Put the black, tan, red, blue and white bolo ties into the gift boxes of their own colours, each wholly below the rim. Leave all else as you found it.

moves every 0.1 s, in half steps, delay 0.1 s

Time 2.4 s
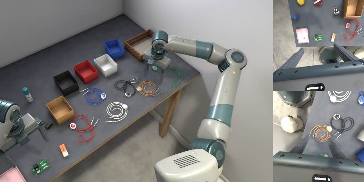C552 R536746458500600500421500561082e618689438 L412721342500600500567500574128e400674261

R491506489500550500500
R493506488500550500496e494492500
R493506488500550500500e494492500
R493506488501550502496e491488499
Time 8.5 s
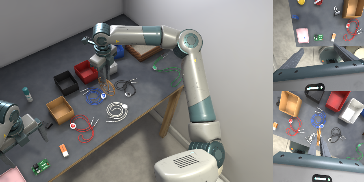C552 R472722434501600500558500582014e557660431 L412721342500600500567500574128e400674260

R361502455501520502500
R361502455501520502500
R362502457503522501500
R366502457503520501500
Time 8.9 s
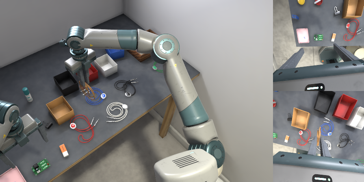C552 R449723427501600499567500574014e533660422 L412721342500600500567500574128e400674260

R373502459502520504500
R393500466502516504500
R420500474502512504500
R453498485501508502500
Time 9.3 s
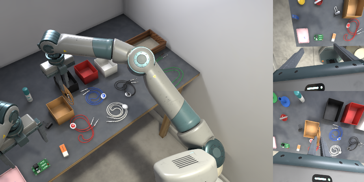C552 R427723421501600499575500566014e511666409 L411721342500600500567500574128e400674260

hold
hold
hold
hold
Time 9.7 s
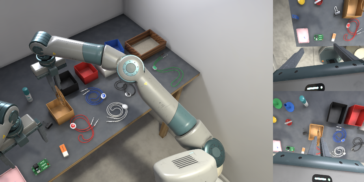C552 R421723419500600500577500564014e504669403 L411721342500600500567500574128e400674260

hold
hold
hold
R507500501
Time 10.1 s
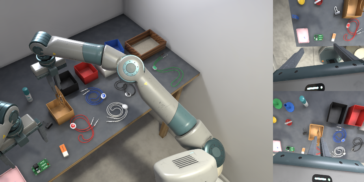C552 R421723419500600500577500564014e504669403 L411721342500600500567500574128e400674260

hold
hold
hold
hold
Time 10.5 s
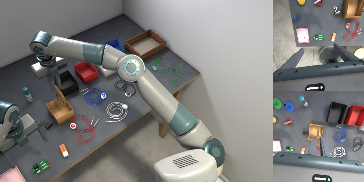C552 R421724419500600500577500564014e504669403 L411721342500600500567500574128e400674260

hold
hold
hold
hold
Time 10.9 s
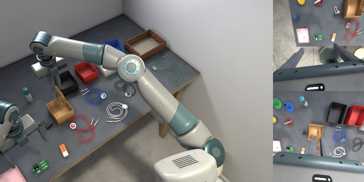C552 R421724419500600500577500564014e504669403 L411721342500600500567500574128e400674260

hold
hold
hold
hold
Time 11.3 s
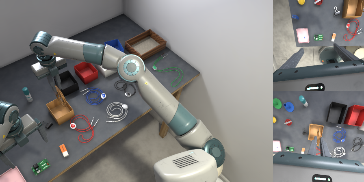C552 R421723419500600500577500564014e504669403 L411721342500600500567500574128e400674260

hold
hold
hold
R506528500
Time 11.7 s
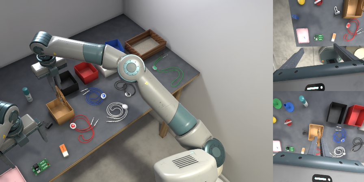C552 R421724419500600500577500564014e504669403 L411721342500600500567500574128e400674260

R506558500
R507588501
R507598501500502500500e505534528
R501598497
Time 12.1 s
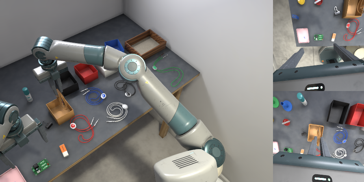C552 R421731419500600500577500564014e506671407 L411721342500600500567500574128e400674260

R492594490
R476580479
R465568473
R466566475
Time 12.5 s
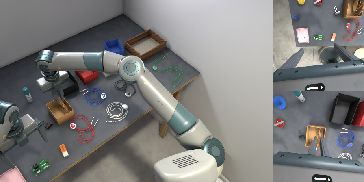C552 R420747418500600500578500563014e505677409 L412721342500600500567500574128e400674260

R473568481
R488572492
R499568498501500502512
R505548502
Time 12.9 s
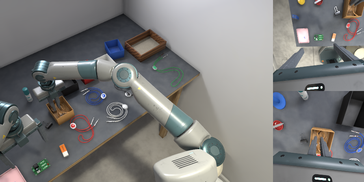C552 R414758415501600500578500563014e499684407 L411721342500600500567500574128e400674260

hold
hold
hold
hold
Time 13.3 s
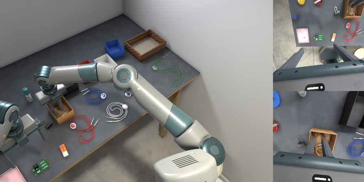C552 R415765415500600500578500563026e500687408 L411721342500600500567500574128e400674260

hold
R504466498
R504432498
R511398495500502500500
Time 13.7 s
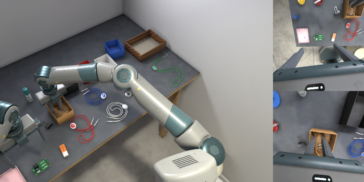C552 R415764415500600500578500563026e500686408 L411721342500600500567500574128e400674260

R524388490500506500505
R539408484500518500500
R553440476500532500507
R566472471500544500500e553444524
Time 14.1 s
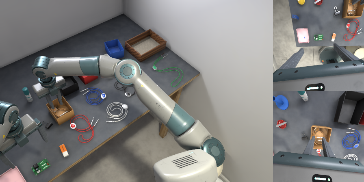C552 R417748414500600500580500560031e503677407 L411721342500600500567500574128e400674260

R574490465500548500505
R583496464498550501500
R584498462497550499504
R584500463497550499500
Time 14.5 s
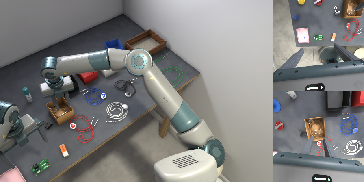C552 R428745408499600501592500538041e513667412 L411721342500600500567500574128e400674260

R584502462499550498505
R582504462499550498500
R580506463499550498505
R578514464498548501500
